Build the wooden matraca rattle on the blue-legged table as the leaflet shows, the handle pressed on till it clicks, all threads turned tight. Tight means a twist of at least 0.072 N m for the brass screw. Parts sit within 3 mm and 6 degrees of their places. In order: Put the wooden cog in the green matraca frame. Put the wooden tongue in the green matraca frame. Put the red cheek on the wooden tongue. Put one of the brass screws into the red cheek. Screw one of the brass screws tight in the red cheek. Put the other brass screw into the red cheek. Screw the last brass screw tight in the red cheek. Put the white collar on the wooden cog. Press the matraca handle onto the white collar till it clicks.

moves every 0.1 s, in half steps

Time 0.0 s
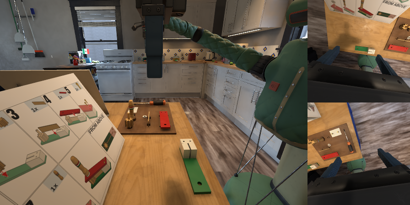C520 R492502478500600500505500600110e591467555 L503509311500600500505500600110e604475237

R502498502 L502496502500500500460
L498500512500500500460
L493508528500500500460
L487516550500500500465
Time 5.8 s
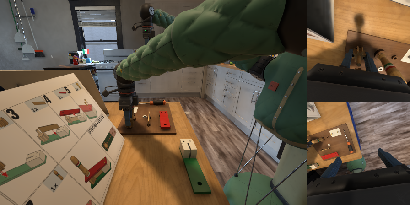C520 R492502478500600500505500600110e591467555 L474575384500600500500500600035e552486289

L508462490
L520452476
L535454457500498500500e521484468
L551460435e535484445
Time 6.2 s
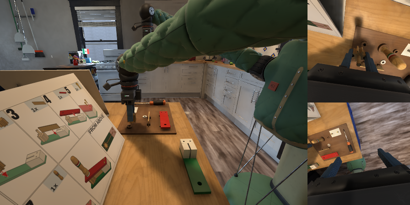C520 R492502478500600500505500600110e591467555 L479566378499600500500500600035e556482283

L562468421e545492429
L570480407e552502417
L574486403500498498500e558508413
L576492402e562512413
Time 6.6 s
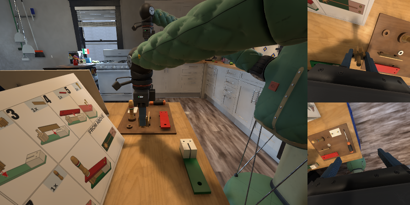C520 R492502478500600500505500600110e591467555 L493562360499600500499500600035e569480265

L578494400e568518411
L578494400500498500500e572520415
L578496400e576526416
L576498402498498498500e576530422
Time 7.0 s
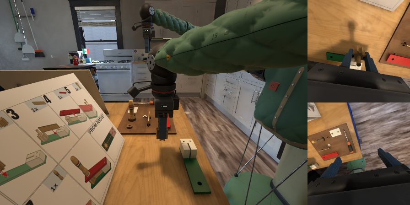C520 R492502478500600500505500600110e591467555 L510562339499600501498499600035e588483245

L574500405498498498500e579536426
L572506411e579538432
L570510413
L559518429500498498500
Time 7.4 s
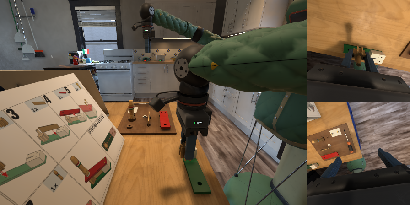C520 R492501478500600500505500600110e591467555 L525564321499600500497500600035e607492229

L545524445e545552463
L529528465e524548478
L514524484e504530492
L508518496
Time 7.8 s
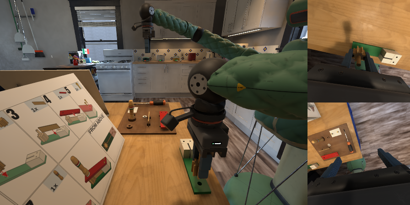C520 R492502478500600500505500600110e591468555 L530569314500600500496500600035e616502222

L504508500
L502504500
hold
hold
hold
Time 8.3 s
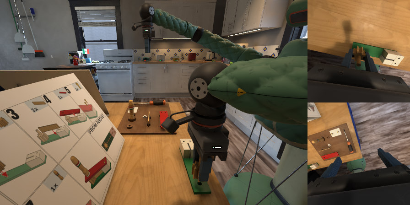C520 R492502478500600500505500600110e590467555 L530571314500600500496500600035e616502222

hold
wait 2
L502496506
hold
hold
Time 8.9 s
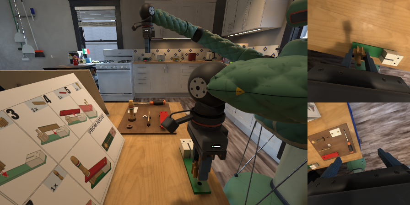C520 R492502478500600500505500600110e591467555 L530571315500600500496500600035e616502222

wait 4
L504498502
L506502502500498500500
L506506500
L506508498
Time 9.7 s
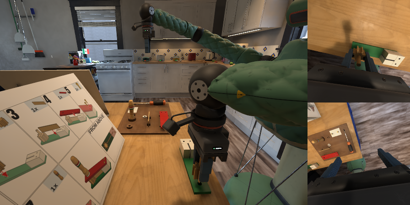C520 R492502478500600500505500600110e591467555 L531572314500600500495500600035e616503222

L506508500500498502500
L504506500
L504506500
L502508500
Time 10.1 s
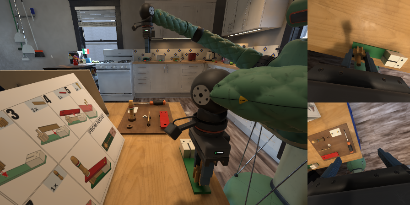C520 R492502478500600500505500600110e591467555 L531575314500600500495500600035e617504222

L502508502
L502506502
L502506502
L502508502
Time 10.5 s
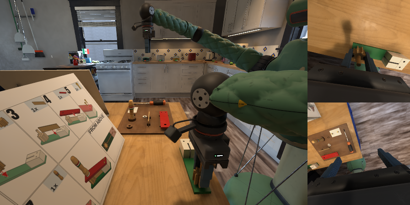C520 R492502478500600500505500600110e590467555 L531576314499600500495500600035e617504222

L502496502
hold
hold
hold
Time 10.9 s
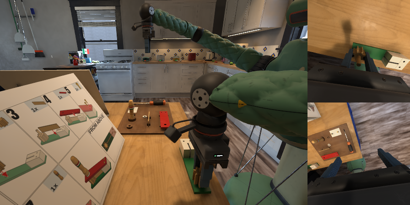C520 R492502478500600500505500600110e591468555 L531576314499600500495500600035e617505222

hold
hold
L502484502
L502474502
L502470502
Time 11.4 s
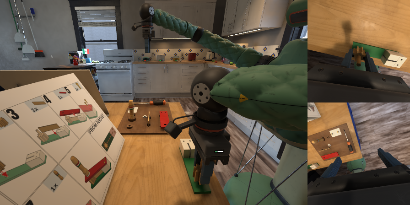C520 R492502478500600500505500600110e591467555 L531573314499600500495500600035e617504222

L502476502
hold
hold
L502498502
L502498502
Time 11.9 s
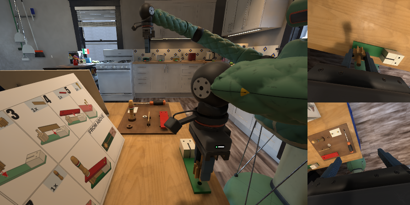C520 R492502478500600500505500600110e591467555 L531571314500600500495500600035e617504222

hold
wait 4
L502500502
L504504502498502500500
L504506500
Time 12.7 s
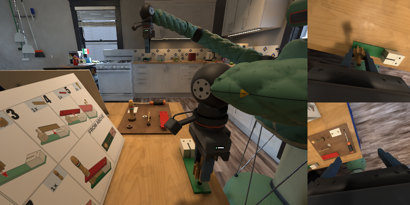C520 R492502478500600500505500600110e591467555 L531572314500600500495500600035e617504222

L502506500500500502500
L502506500
L502506502500500502500
L502506502
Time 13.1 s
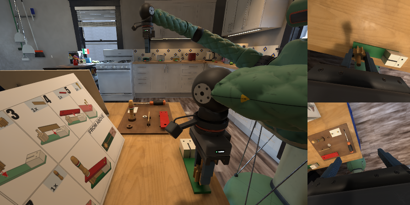C520 R492502478500600500505500600110e591467555 L531574314499600500495500600035e617505221

L502508502
L502508502
L502506502
L502504502
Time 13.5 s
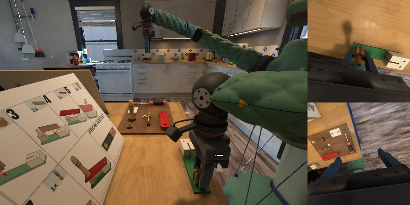C520 R492502478500600500505500600110e591467555 L531576314498600500495500600035e617505221

L502504502
L502502502
hold
hold
L502498502500500500519
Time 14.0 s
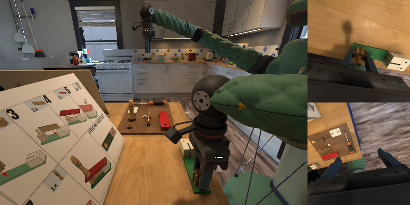C520 R492502478500600500505500600110e591467555 L531577314498600500495500600035e617506221

hold
hold
hold
hold
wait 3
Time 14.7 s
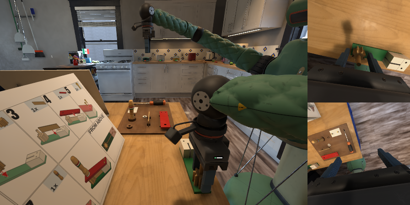C520 R492502478500600500505500600110e591467555 L531577314499600500495500600054e617506221

L502476500e492486506
L502456500
L502440504
L500438508500494500500
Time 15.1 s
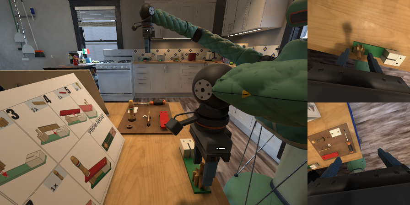C520 R492502478500600500505500600110e591468555 L531570314498600500495500600054e618503221

L492438522500484500500
L485442540500472500500e455458531
L473454569500460500500e429444549
L464466595500450500468e407440566
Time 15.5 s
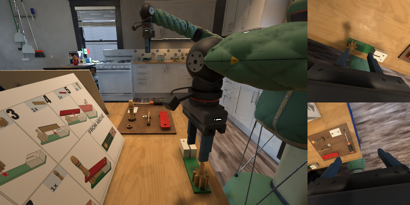C520 R492502478500600500505500600110e591468555 L528559322498600500476500597054e611496226

L458478615500444498500e392440582
L456486619500444500500e392446590
L456492621502446500500e396450598
L456496619502448502500
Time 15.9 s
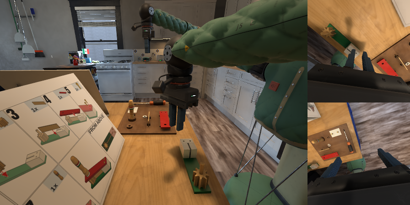C520 R492502478500600500505500600110e590467555 L519556343499600499444500583022e590483243

L454498623502448502500
L452498623502446500500e406470614
L452500621502446500500e412472620
L454502621500446502500e418478622
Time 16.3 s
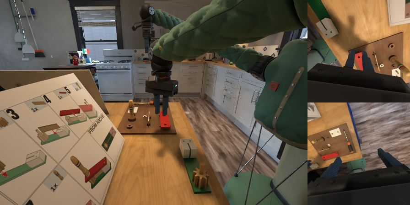C520 R492502478500600500505500600110e591467555 L507557371500600500414500551022e571475265

L456508617500446502500e426488617
L458512607502446502500e434494613
L464522591502450500500e444504601
L473530571502456500500e454512583
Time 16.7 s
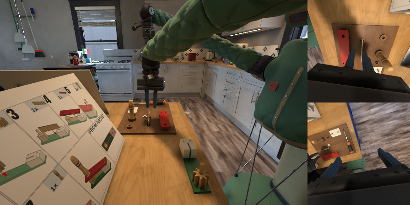C520 R492502478500600500505500600110e591467555 L498559392500600499402500519022e558472288

L485534540502470502500
L492528518502484502500
L498522504
L500512498500498502500
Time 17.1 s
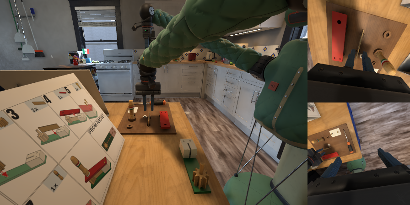C520 R492502478500600500505500600110e591467555 L495566401500600500400500500022e554474294

hold
L502500498500500500500
hold
hold
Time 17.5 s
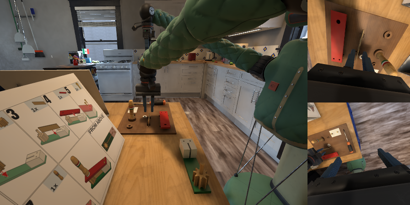C520 R492502478500600500505500600110e591467555 L495568401500600500400500500022e554474294

hold
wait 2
L502498496
L502498494
hold
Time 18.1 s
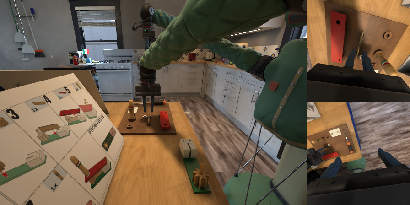C520 R492502478500600500505500600110e591467555 L495568400500600500400500500022e554474294

hold
hold
L502510496
L502524496
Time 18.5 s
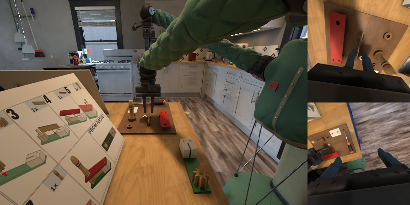C520 R492502478500600500505500600110e591467555 L495569400500600500400500500022e554475294

L502534496
L502534496
L504528498e486520512
L504516498
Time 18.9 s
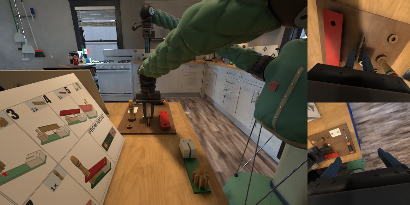C520 R492502478500600500505500600110e591467555 L495576399500600500400500500022e552478294

hold
L502500498
hold
L502498498500500500478
hold
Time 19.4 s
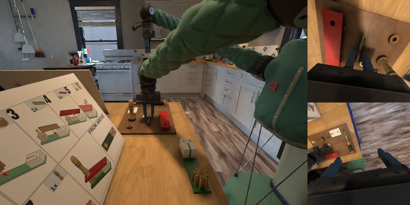C520 R492502478500600500505500600110e591467555 L495577399500600500400500500021e552478294

hold
hold
hold
hold
L502478496
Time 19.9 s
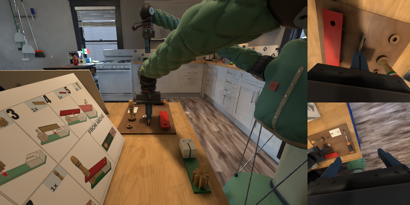C520 R492502478500600500505500600110e591467555 L495577399500600500400500500002e552478294

L504460492
L512448480
L519448464
L531450437500498500500e533484447
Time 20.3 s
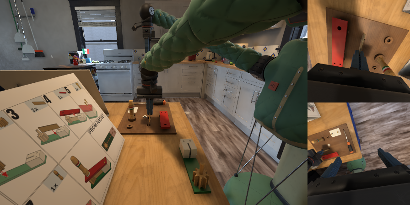C520 R492502478500600500505500600110e591467555 L496570397500600500400500500002e556475289

L542458413e545486427
L552468401500498500500e552496415
L556474393500498500500e558504407
L556480391500498498500e562510407
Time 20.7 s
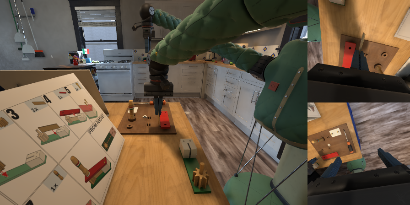C520 R492502478500600500505500600110e591467555 L506562379499600500400499499002e569472271

L558484387500498498500e568516405
L556488389e570522409
L556490387498498500500
L556494393498496498500
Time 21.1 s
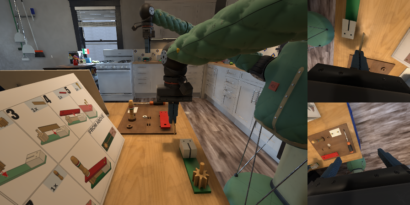C520 R492502478500600500505500600110e591467555 L519559353499600500400499497002e587475249

L552502401
L544510415e561538437
L537520433500498500500e545548449
L523524458e521550468
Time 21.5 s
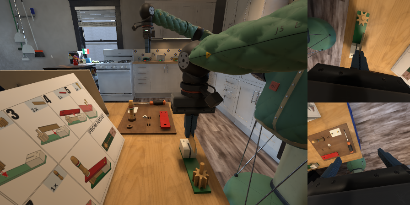C520 R492501478500600500505500600110e591467555 L529561335500600500400500496002e602484234

L512524478e502540486
L506518494
L504510500
hold
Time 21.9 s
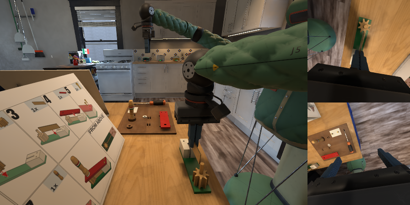C520 R492502478500600500505500600110e591467555 L530566332500600500400500495002e604490231

L502500500
hold
hold
hold
hold
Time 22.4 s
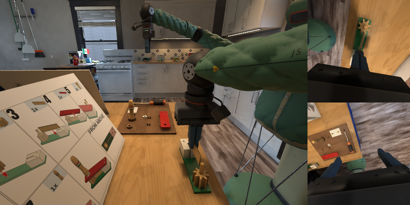C520 R492502478500600500505500600110e591467555 L530566332500600500400500495002e604490231

L502496504
L502496506
L502496506
hold
